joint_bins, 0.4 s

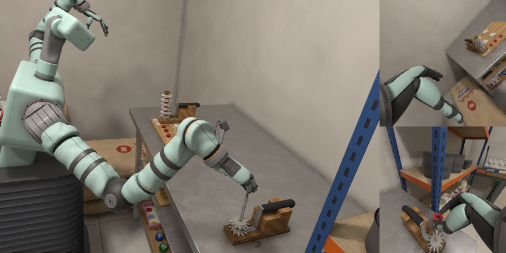R joints 52 53 37 88 54 -117 98, 593 -608 181, 60 15 -79, 24 -97 0, 9, tips 13 24 104, 13 54 105, 5 37 56. L joints -61 95 134 100 158 -134 67, 330 453 374, 0 0 -100, -100 0 0, 81, tips 13 10 103, 18 -89 104, 3 -89 105. Torso joints 117. Base. Camera 175 -1086 619, 39 82 -43, 92 -38 11

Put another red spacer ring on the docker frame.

122 125 128 129 124 136 126 0 128 128 128 128 128 128 128 128 128 128 128 128 128 128 128 128 255 128 128 128 128 128 128 128 128 128 128 128 128 128
